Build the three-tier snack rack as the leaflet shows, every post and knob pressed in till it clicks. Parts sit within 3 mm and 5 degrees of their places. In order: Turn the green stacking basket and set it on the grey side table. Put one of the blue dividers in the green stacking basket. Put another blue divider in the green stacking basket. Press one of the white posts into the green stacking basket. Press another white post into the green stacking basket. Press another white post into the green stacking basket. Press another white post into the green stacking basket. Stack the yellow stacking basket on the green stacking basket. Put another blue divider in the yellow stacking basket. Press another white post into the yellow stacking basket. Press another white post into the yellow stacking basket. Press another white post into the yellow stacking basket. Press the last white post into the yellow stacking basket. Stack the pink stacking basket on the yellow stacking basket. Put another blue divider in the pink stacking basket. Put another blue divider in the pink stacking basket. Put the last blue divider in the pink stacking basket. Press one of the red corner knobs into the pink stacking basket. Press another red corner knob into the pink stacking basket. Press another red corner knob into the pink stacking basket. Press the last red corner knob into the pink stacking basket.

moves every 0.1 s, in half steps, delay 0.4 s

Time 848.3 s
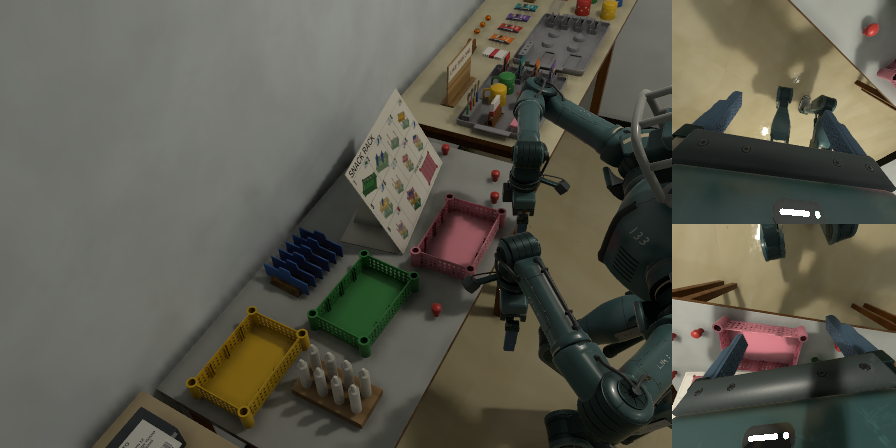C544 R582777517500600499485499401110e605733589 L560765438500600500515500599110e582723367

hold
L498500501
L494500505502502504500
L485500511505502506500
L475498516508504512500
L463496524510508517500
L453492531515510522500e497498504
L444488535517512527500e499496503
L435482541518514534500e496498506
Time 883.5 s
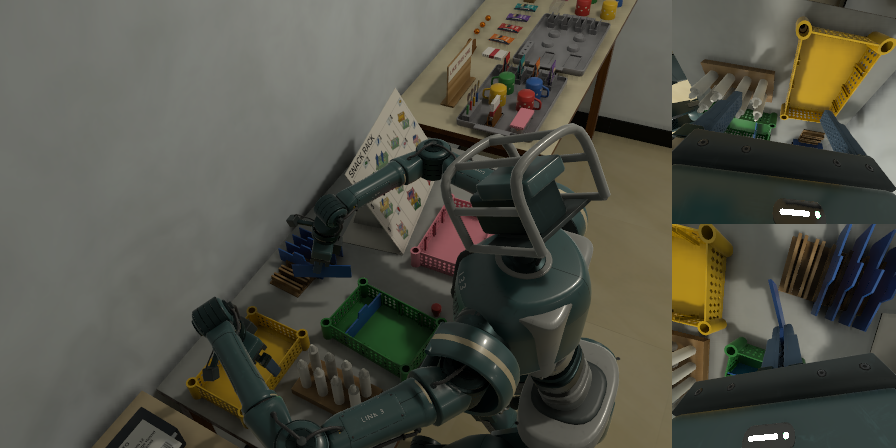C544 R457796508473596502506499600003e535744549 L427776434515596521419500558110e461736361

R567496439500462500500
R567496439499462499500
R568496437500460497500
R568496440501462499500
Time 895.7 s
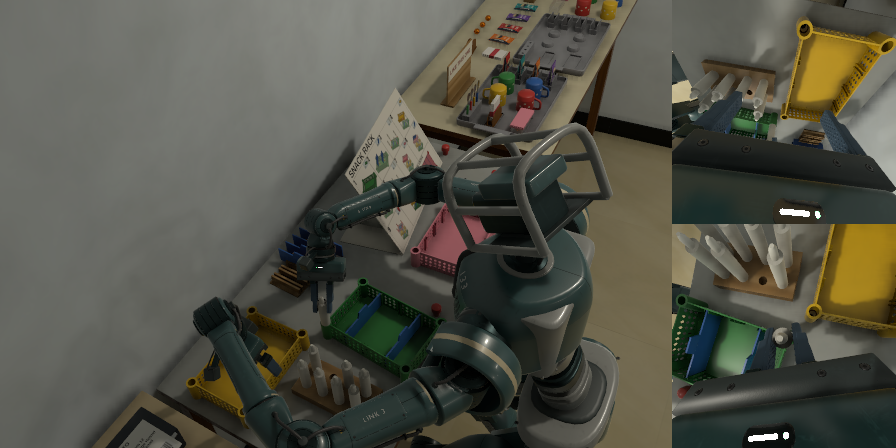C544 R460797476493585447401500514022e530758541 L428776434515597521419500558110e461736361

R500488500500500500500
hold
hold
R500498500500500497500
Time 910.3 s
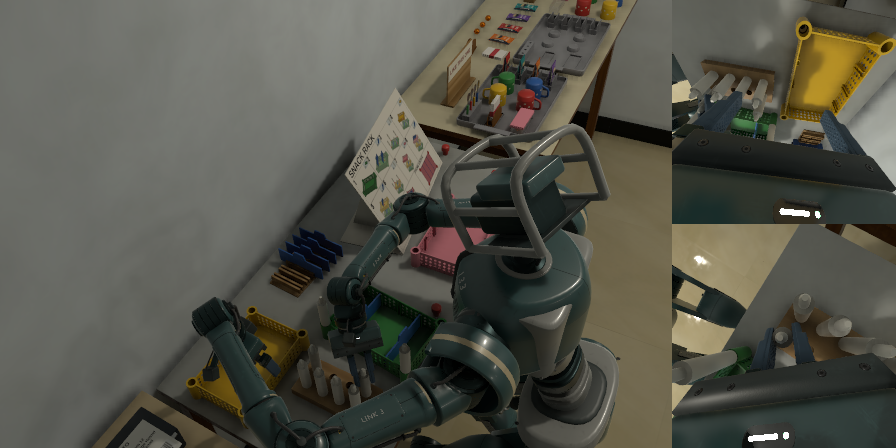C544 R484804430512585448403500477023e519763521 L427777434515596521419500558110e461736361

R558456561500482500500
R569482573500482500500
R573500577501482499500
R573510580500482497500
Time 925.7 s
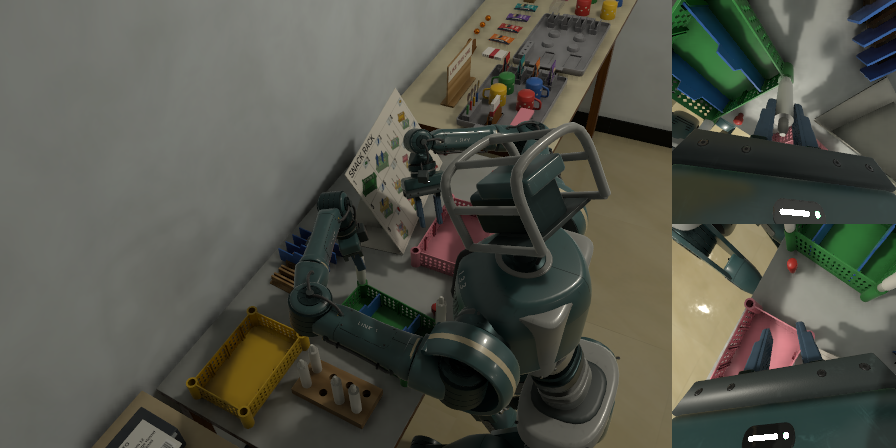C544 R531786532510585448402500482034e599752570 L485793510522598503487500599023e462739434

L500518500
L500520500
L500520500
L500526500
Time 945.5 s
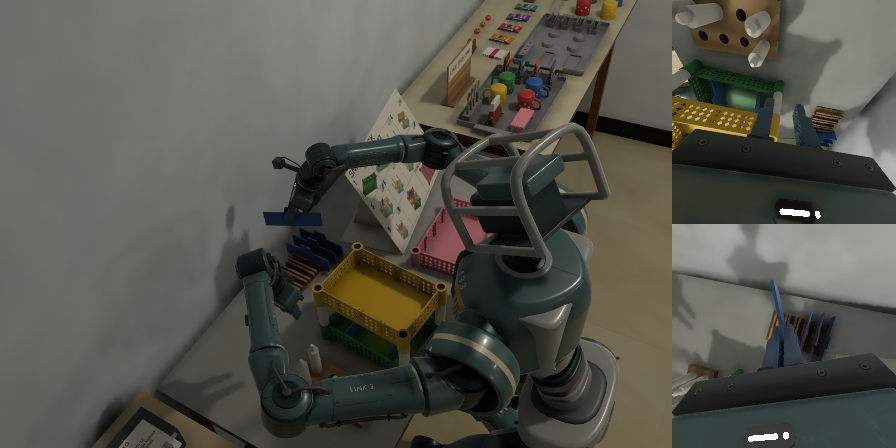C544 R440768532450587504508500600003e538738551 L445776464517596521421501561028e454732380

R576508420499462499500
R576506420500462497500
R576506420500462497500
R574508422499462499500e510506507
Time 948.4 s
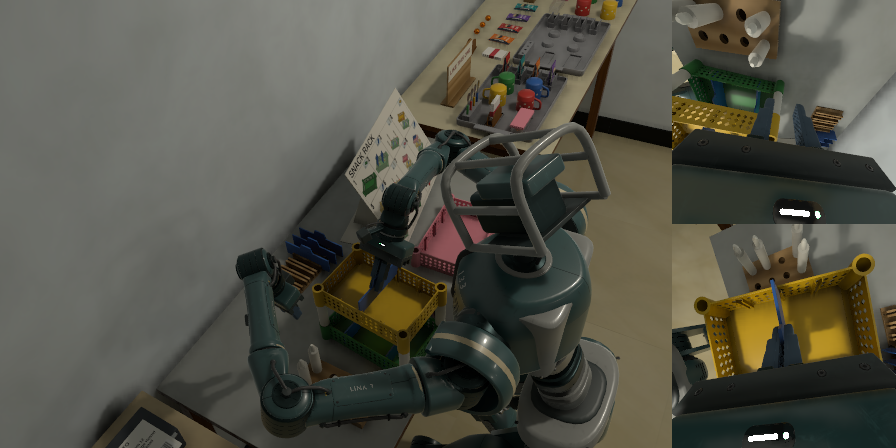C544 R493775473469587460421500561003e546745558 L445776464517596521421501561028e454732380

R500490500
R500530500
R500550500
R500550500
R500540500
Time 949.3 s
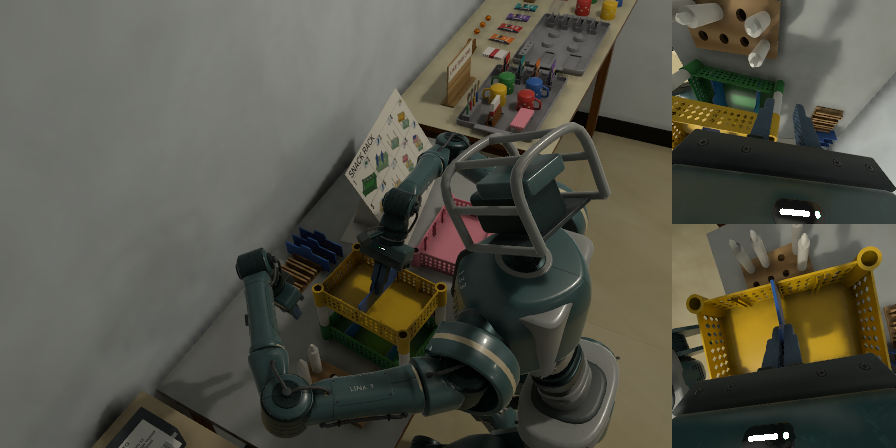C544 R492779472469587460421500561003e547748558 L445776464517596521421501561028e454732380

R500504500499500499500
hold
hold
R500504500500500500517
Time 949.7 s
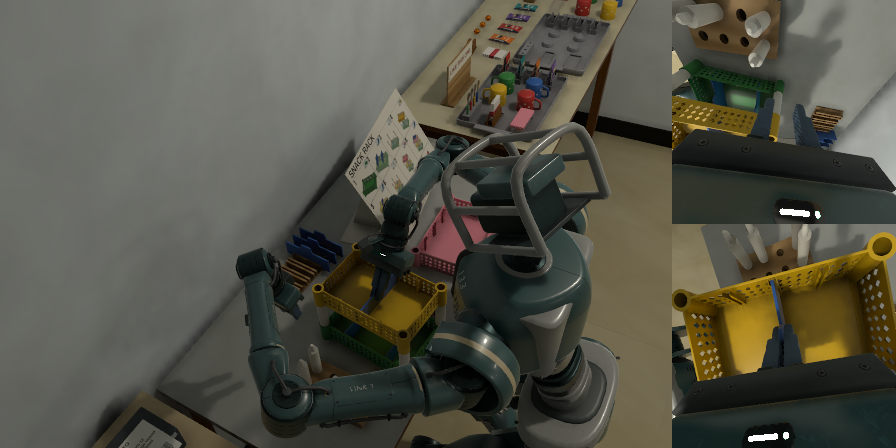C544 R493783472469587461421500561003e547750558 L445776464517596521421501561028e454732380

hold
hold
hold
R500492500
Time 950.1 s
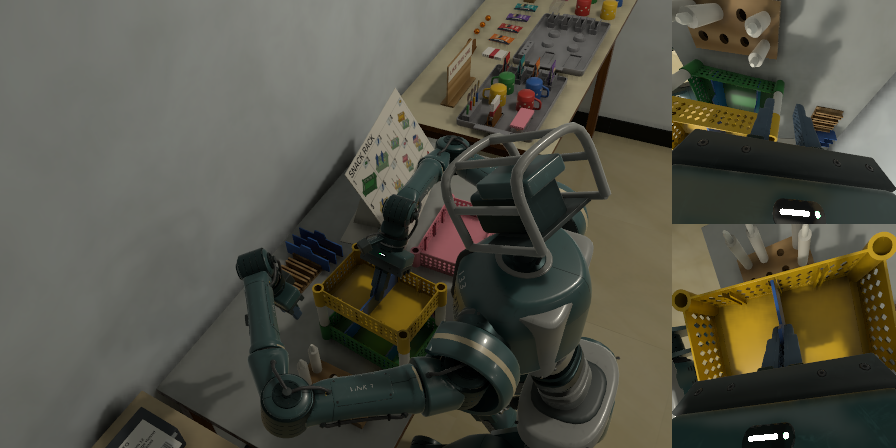C544 R493783472470587460421500561004e547750558 L446776464517596521421501561028e454732380

R500462500
R502430504
R514424523
R528440547
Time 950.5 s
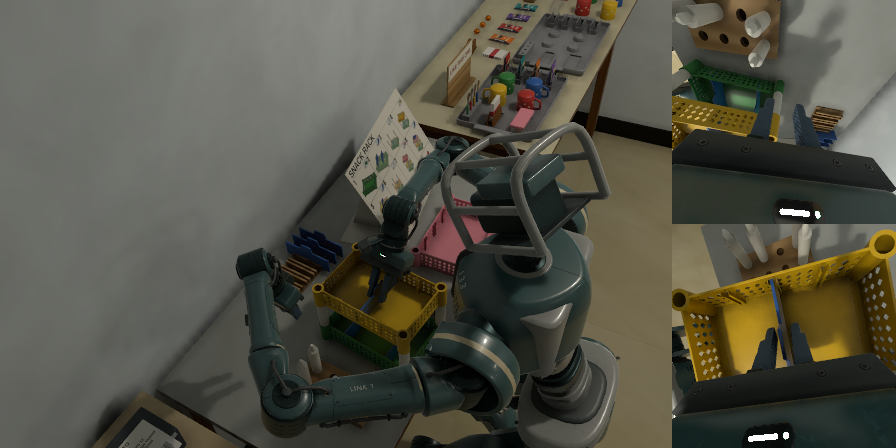C544 R493783472470587460421501561020e547750558 L445776464517596521421501561028e454732380

R540474569e576490542
R548506581
R549522585
R548528584
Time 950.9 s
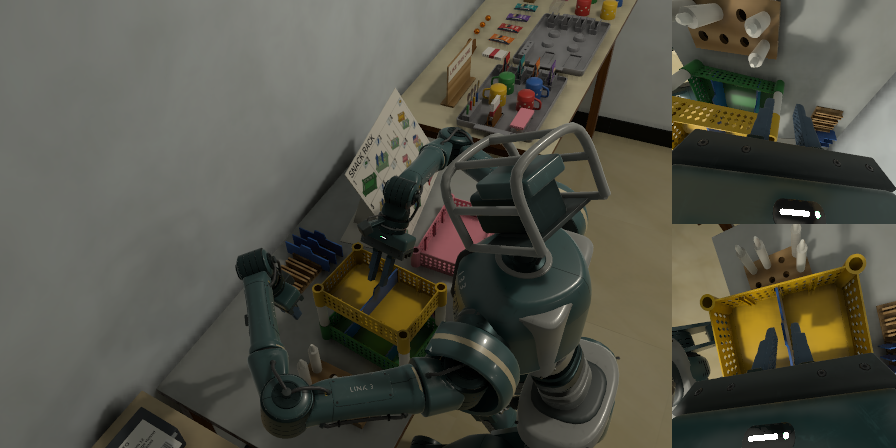C544 R494769476470587460421500561020e548744559 L445776463517596521421501561028e454732380

R546530583
R548532581
R546536577501498499500
R541540570
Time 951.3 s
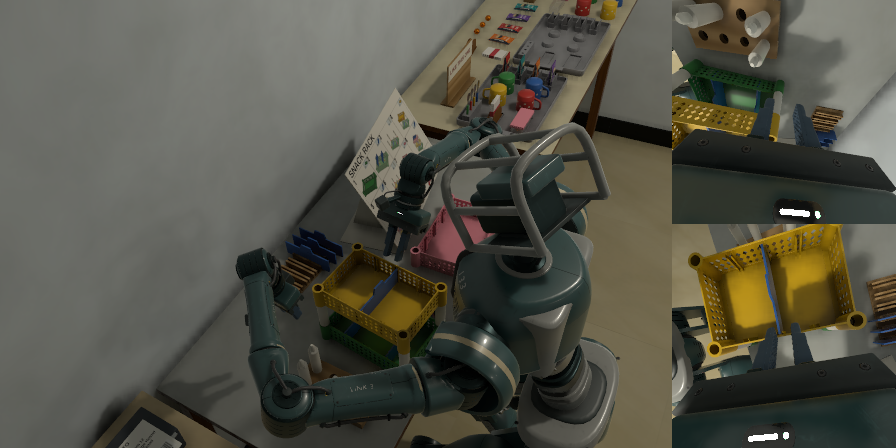C544 R505770494469586460421500561020e567745568 L445776464517596521421501561028e454732380

R529544554
R519544533
R509528517
R502510504
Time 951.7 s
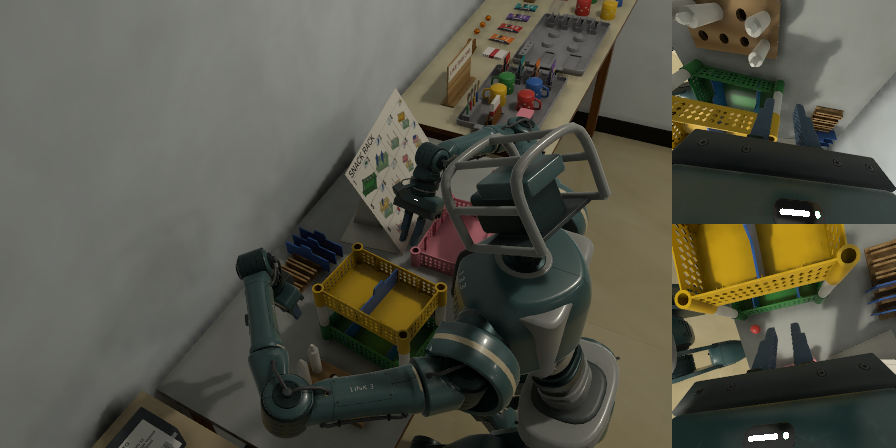C544 R515778511470586460421500561020e592749571 L445776464517596521421501561028e454732380

hold
hold
B499500500
B490500500
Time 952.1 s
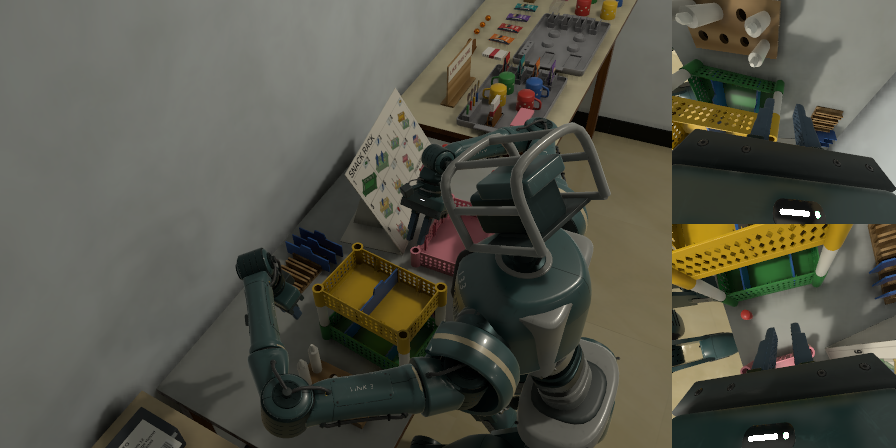C544 R519785518470587460421500561020e604750569 L445776464517596521421501561028e454732380

B476500500
B463500500
B459500500
B465500500
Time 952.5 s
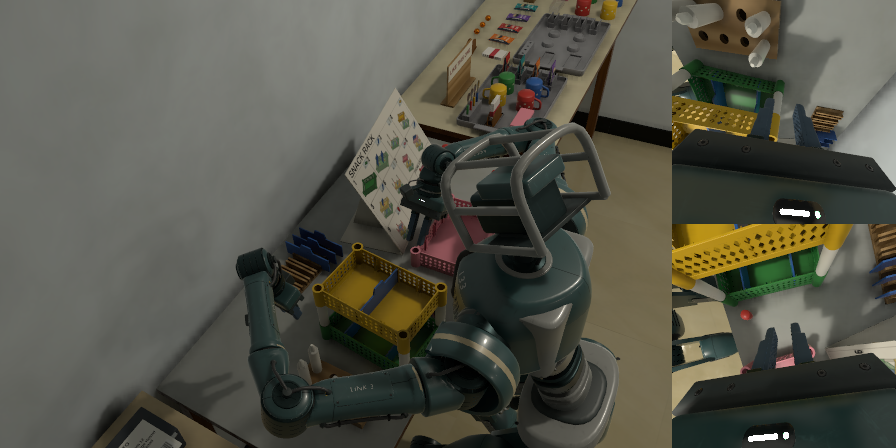C544 R519785517470587460421500561020e604750569 L446776463517596521421501561028e455732380

B480500500
hold
R497502503
hold
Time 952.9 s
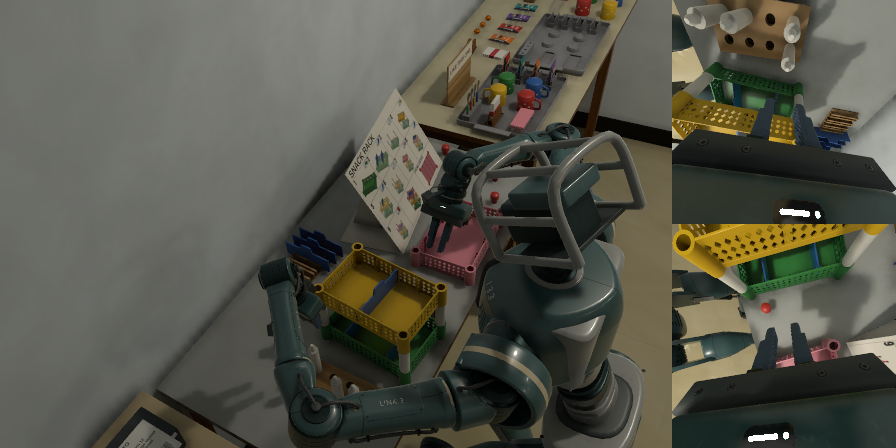C544 R532785509470587460421500561020e615750562 L459776455517596521421501561028e466732372

hold
hold
L497502497500500500506
L484516485504496498500
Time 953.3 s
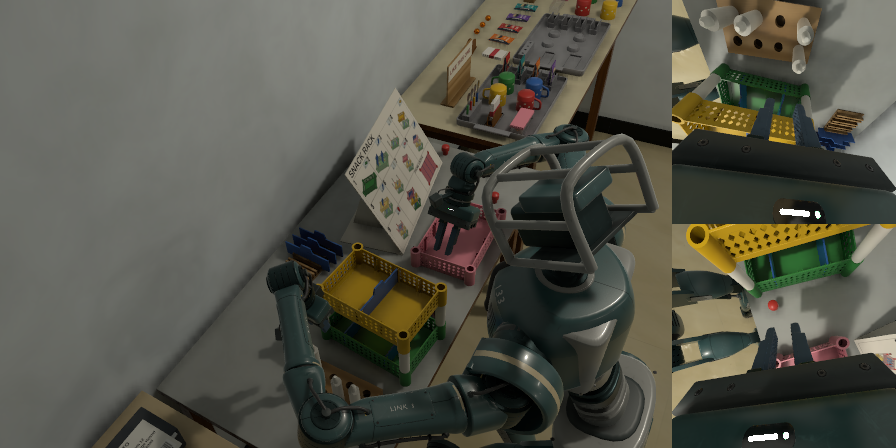C544 R534785508470587460421500561020e620750559 L461776454517596521421501561028e471732370

L470530470507490495500
L460538461508488494500
L458540459510488495500
L465534468510490495500
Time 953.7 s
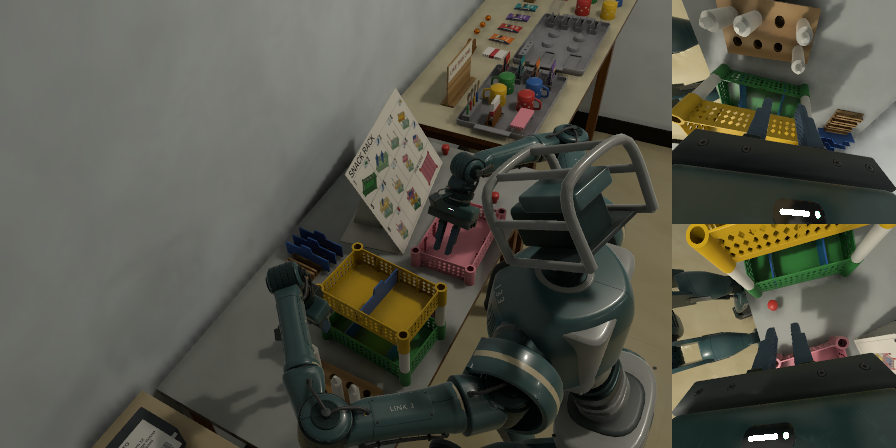C544 R534785508470587460421500561020e619750560 L461777453517596521421501561034e470732370

L473524476507492495500
L485512487
hold
hold
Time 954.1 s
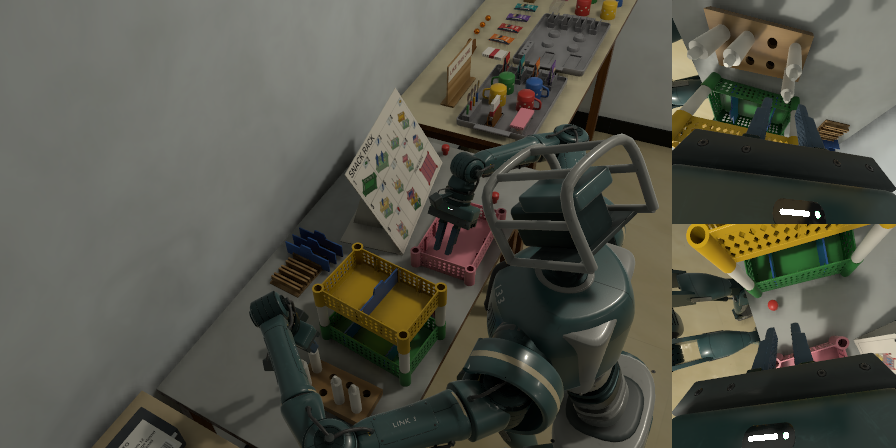C544 R534785508470587460421500561020e620750560 L452785445519594529416500554034e472737361

hold
hold
L501524501501500501500
L501548501503502503500
L500558500
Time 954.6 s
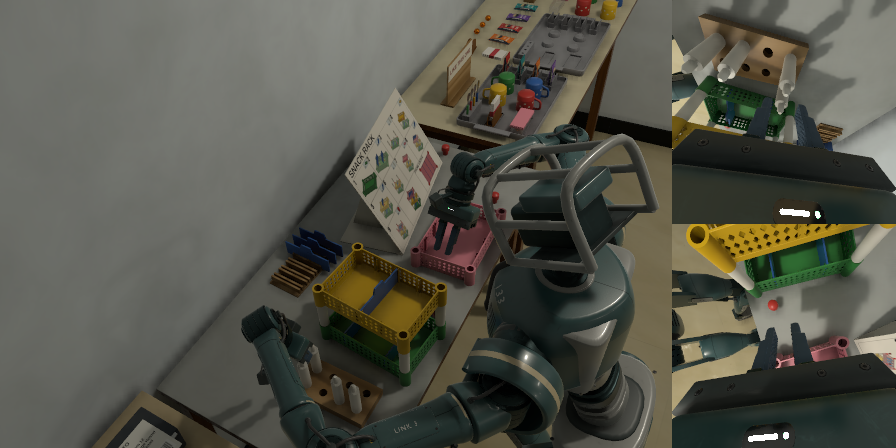C544 R535785508470587460421500561020e620750560 L450787443520593532414501551034e473740358

L500554500
L500548500
L500536500
L500520500
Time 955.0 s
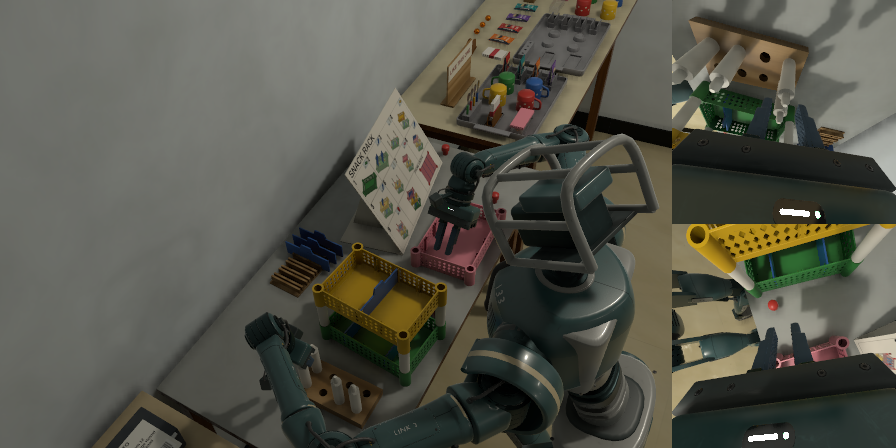C544 R534785508470587460421500561020e620750560 L450794443519593533415499552034e473742358

hold
hold
hold
L500498500500500500466
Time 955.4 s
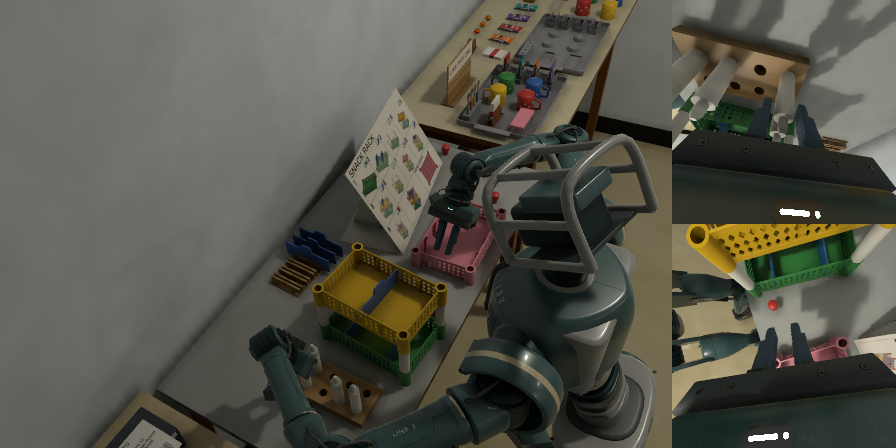C544 R534785508470587460421500561020e620750560 L450803443519593533415499552034e473746358

hold
hold
hold
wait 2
L500486500
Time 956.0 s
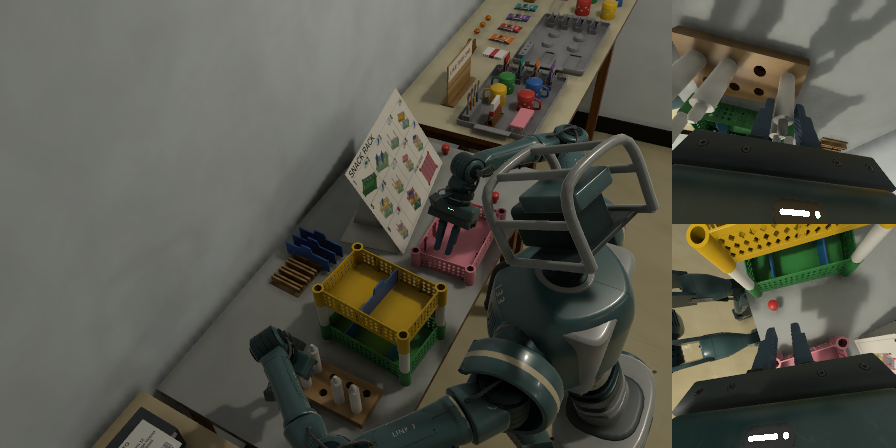C544 R535785508470587460421500561020e620750560 L450803443519593533415499552024e473746358

L500458500e500480497
L499428501500498500500e501470499
L499408501500494500500e503462497
L500398503500492500500
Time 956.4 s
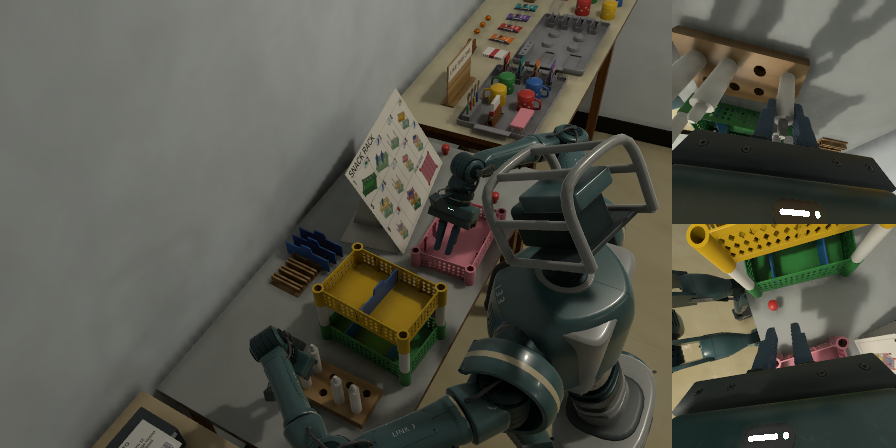C544 R534785508470587460421500561020e620750560 L450803443519593533415499552023e473746358

L502394510499492499500
L507402525499494499500
L511410545500494500500
L517424564500492500500
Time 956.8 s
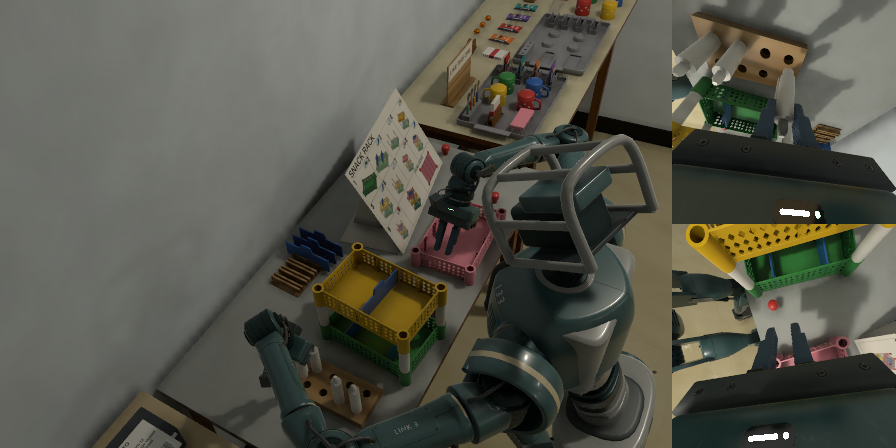C544 R535785508470587460421500561020e620750560 L449786443518593534413499550023e473740358

L522438580500492500500
L522452585500492500500
L521464581500492500500
L519472571500494500500e500472562
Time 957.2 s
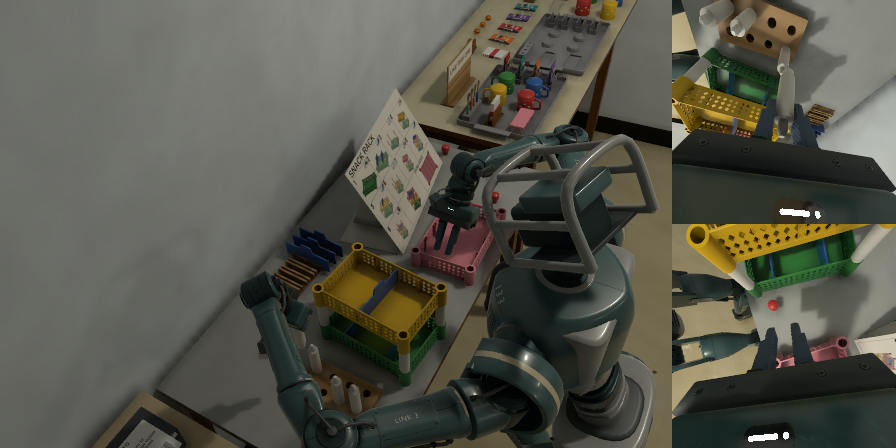C544 R534785508470587460421500561020e619750560 L451765450516593534411499545023e472732363

L514478556500496500500
L509486535
hold
hold
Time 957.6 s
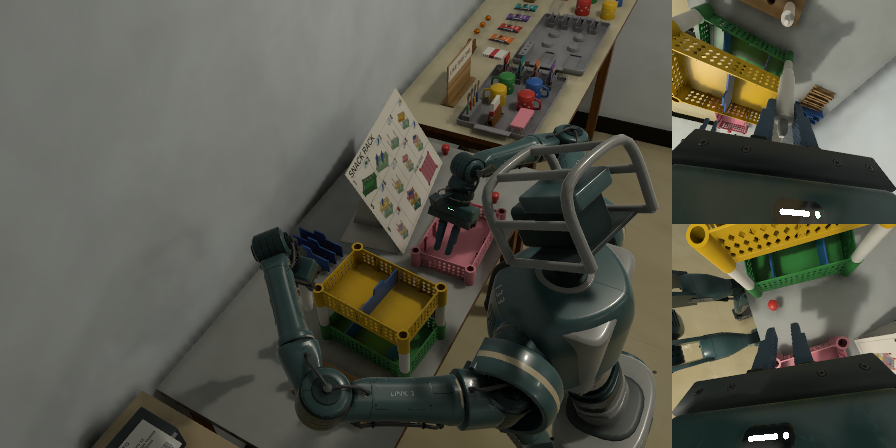C544 R534785508470587460421500561020e619750560 L457756468515593534408500540023e470726378

hold
L500500500
hold
hold
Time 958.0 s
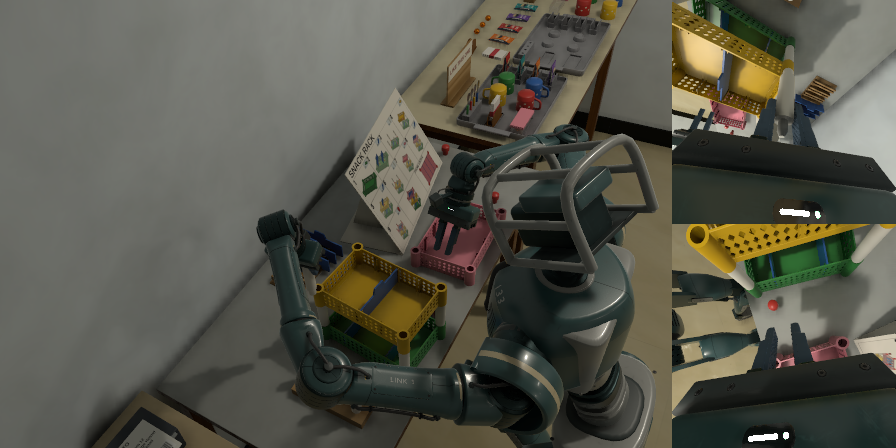C544 R534785508470587460421500561020e619750560 L458753474515593534408500539023e471722386

L505502513
L510504525501498501500
L511506526
L508506521501500501500
L505506515
L503508511
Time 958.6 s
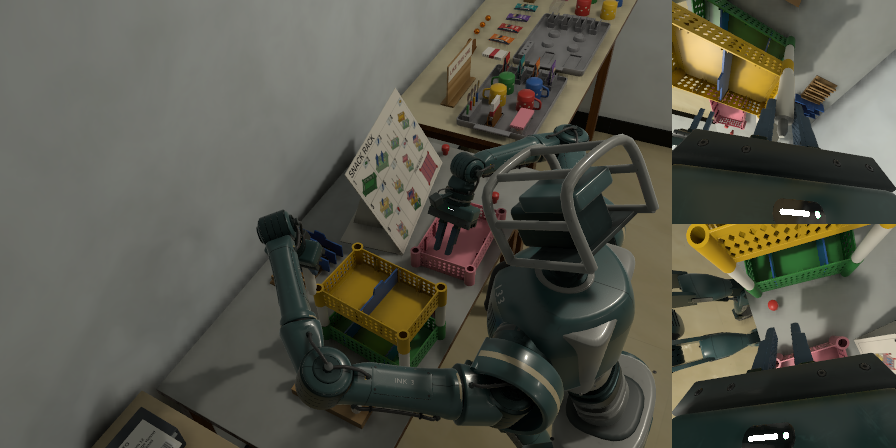C544 R534785508470587460421500561020e620750560 L459753475515593535408500539023e471722387

L502514507
L500520503
L500522500
L501518499
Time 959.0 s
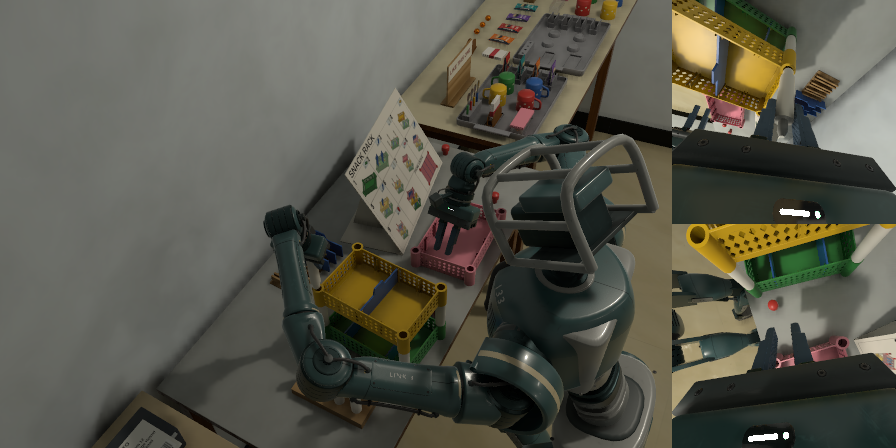C544 R535785508470587460421500561020e620750560 L461754480514593535408499538023e471723390

L501510499
hold
hold
L500508500
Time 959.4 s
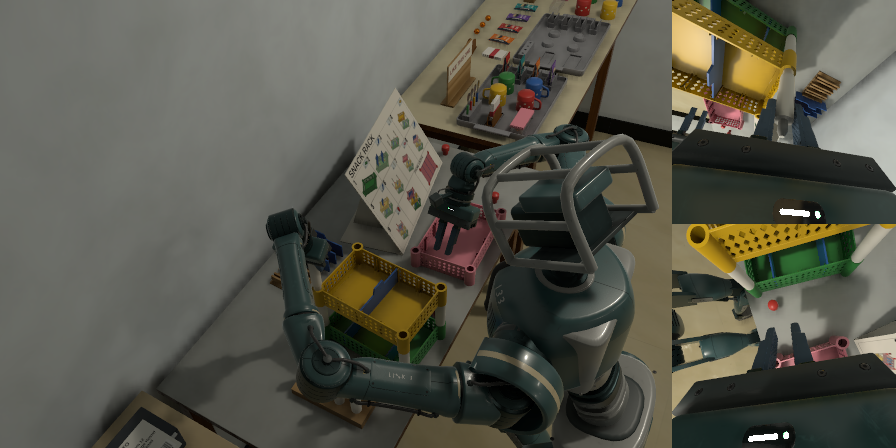C544 R535785508470587460421500561020e620750560 L461758481513593536408499538023e471724390

L500516500
L499520499
L499518499
L499524499497500500500
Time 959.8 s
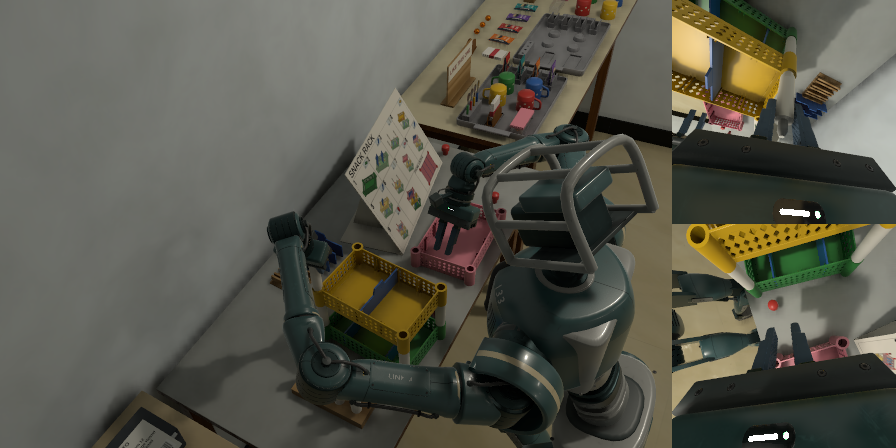C544 R535785508470587460421500561020e620750560 L461760481513592536408499538023e470725390

L499530499
L499536499494500500500
L500540500
hold
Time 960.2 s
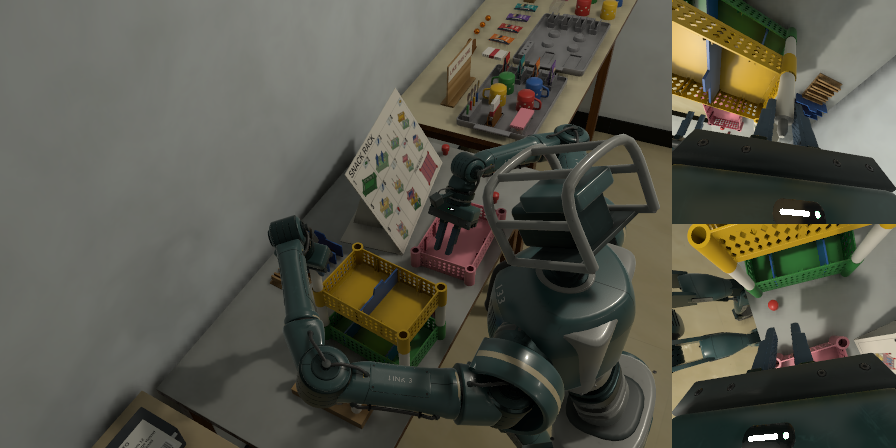C544 R535785508470587460421500561020e620750560 L461762481513592536407498538023e470726389

hold
hold
L500524500
L500510500497500500500
L500498500
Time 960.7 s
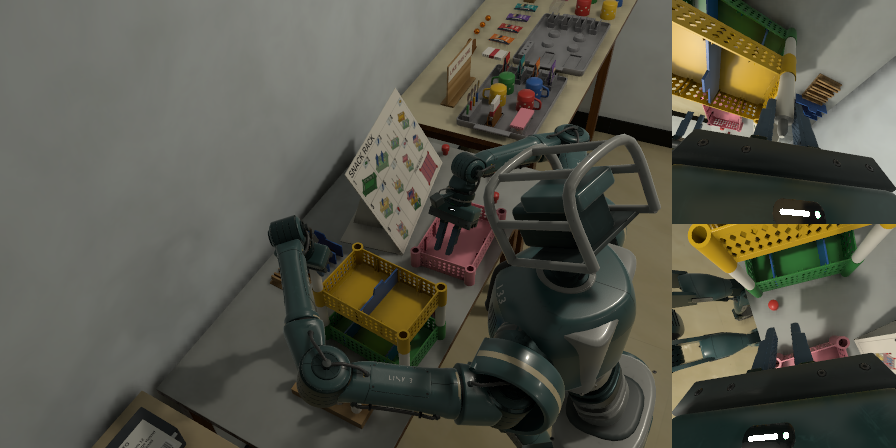C544 R535785508470587460421500561020e620750560 L461762481513592536407498538023e470726389

L500490500500502500500
hold
L500492500
hold
hold
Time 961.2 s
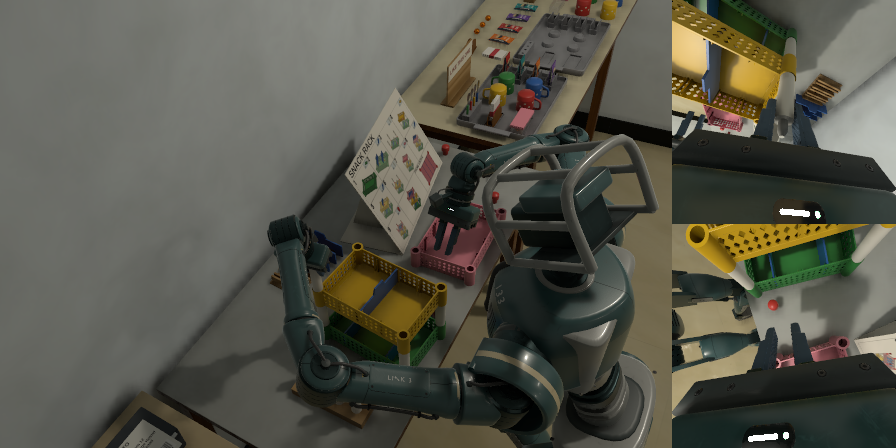C544 R535785508470587460421500561020e620750560 L461762481514592536407499538023e470726389

hold
L501504499
L501510499500500497511
L500508500
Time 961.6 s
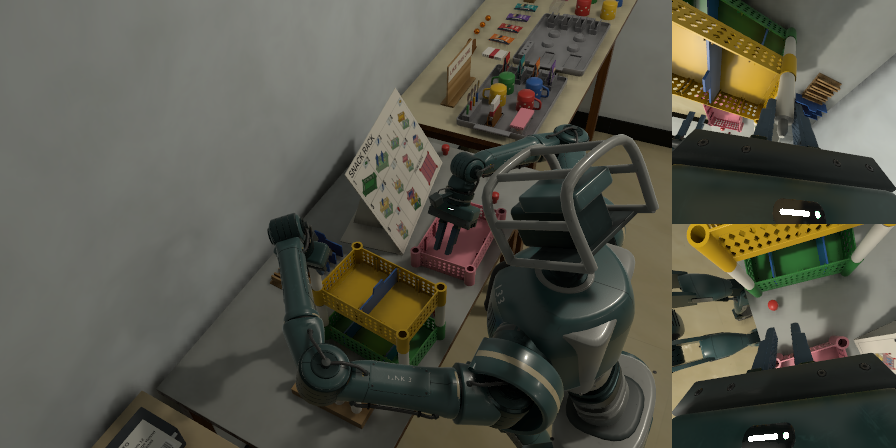C544 R534785508470587460421500561020e620750560 L461761481513593536408498538023e470726389

L500504500
hold
L500498500
L500482500
L500462500
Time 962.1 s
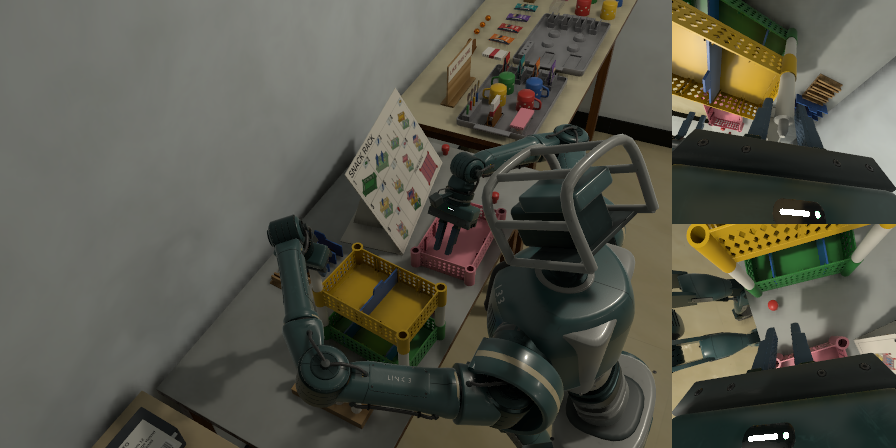C544 R534785508470587460421500561020e619750560 L461762481514592536408499538034e470726389

L500446500e509468508
L503440494500502500500
L508458461500516500500
L512484427500530500500
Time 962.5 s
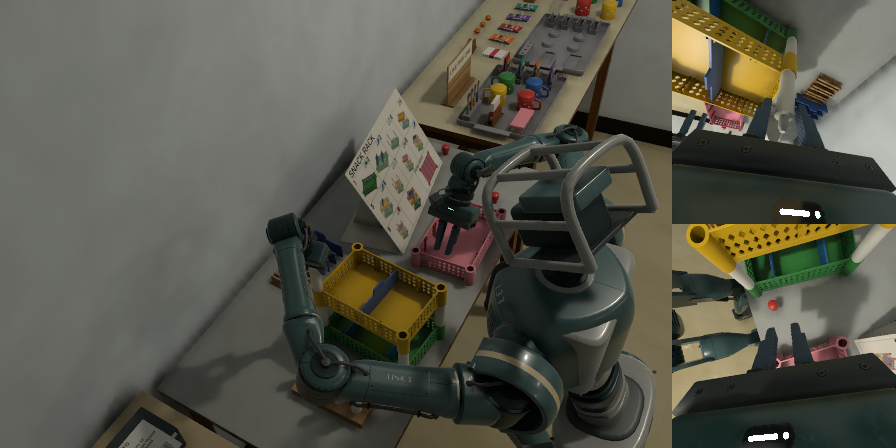C544 R534785508470587460421500561020e620750560 L461759481514592536408499538034e470726390

L516512409500536500500
L520530404499538499500
L518538403499540499500
L517540404499540499500
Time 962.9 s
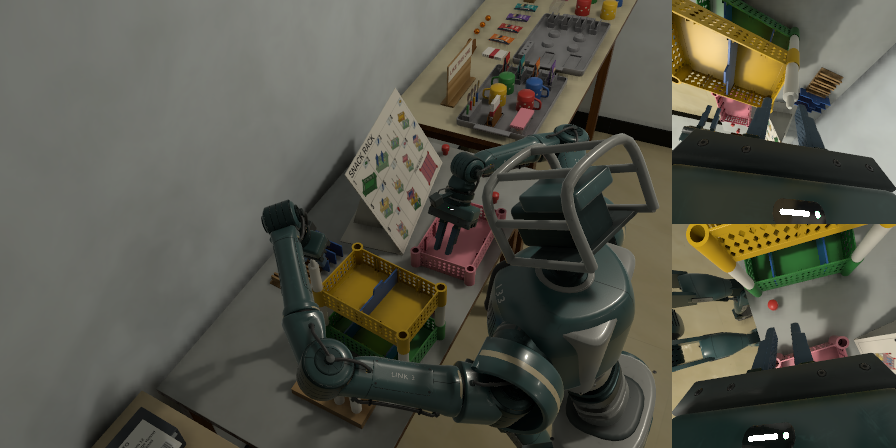C544 R535785508470587460421500561020e620750560 L462749475517592534411499546034e472721388

L517544407499540499500
L517552410499540499500
L515564421499538499500
L511576437499538499500e514530455
